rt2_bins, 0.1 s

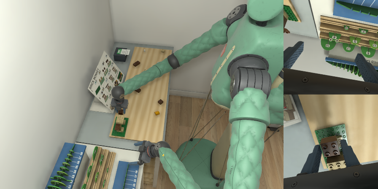R 717 74 878, 0 0 -100, -100 -9 0, 42. L 534 393 950, 77 0 -64, 0 100 0, 110. Base. Camera 358 891 2112, 16 -62 -77, -97 -23 -1

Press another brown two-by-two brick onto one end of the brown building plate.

0 128 128 130 128 128 128 159 128 128 128 128 128 128 0 128 128 128
